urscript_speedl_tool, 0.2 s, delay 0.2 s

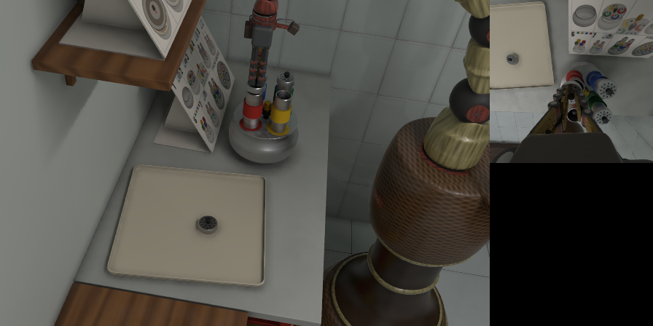R 114 863 1249, 1 100 0, 6 0 100, 13. Camera 1168, 6 69 72, 100 -9 0

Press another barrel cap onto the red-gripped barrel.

speedl(in_tool([0.001, 0.005, 0.014, 0.00, 0.00, 0.00]), a=5)
rq_move(255)
